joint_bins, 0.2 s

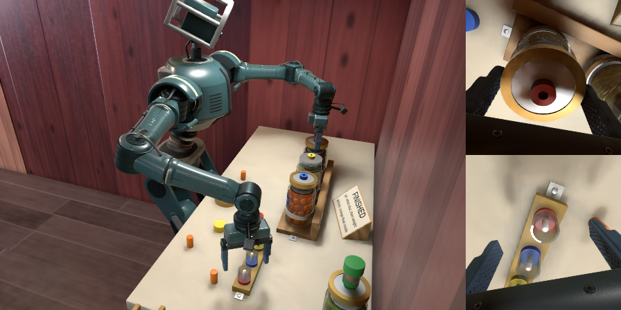R joints 79 83 -95 94 -93 74 68, 394 -497 89, 1 0 -100, -83 -56 0, 103. L joints 87 34 -86 94 88 -93 -110, 483 132 185, 0 0 -100, 17 -99 0, 89. Torso joints 399. Base. Camera 595 -1185 791, -29 83 -47, 94 34 2

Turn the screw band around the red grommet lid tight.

127 128 128 127 128 127 127 238 128 128 128 128 128 128 128 186 128 128 128 128
